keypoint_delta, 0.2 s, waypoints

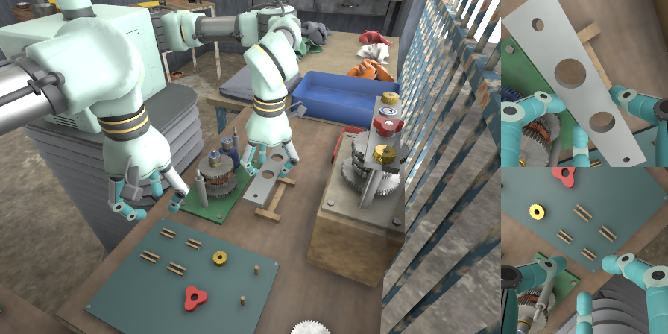R -168 342 299, 0 100 0, -97 0 26, 44, tips 0 -30 146, 26 15 146, -26 15 146. L 31 398 447, 0 100 1, 91 1 -40, 45, tips 0 37 146, 21 -17 144, -20 -17 144. Base. Camera 494, -1 66 75, 100 2 0

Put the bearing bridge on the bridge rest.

R500500499495499502504499500t500501500i499500500m500500500 L518552493487500504513500492t500483495i492510496m507511496 B500500500
